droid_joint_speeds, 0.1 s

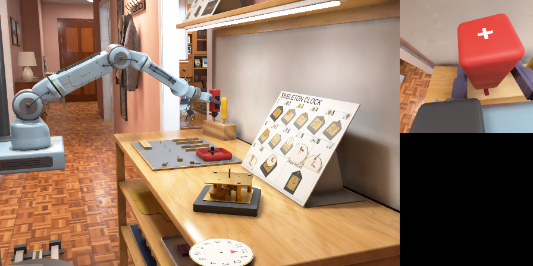R joints -3 57 9 66 3 -10 -7, 884 117 165, 90 18 -40, 20 -98 1, 58. Torso joints 503. Base. Camera 174 -1758 387, 32 93 -19, 95 -33 0

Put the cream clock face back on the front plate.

[0.09, -0.26, 0.06, 0.59, 0.07, -0.38, 0.09, 0.20, 0.000, 0.000, 0.000, 0.00]
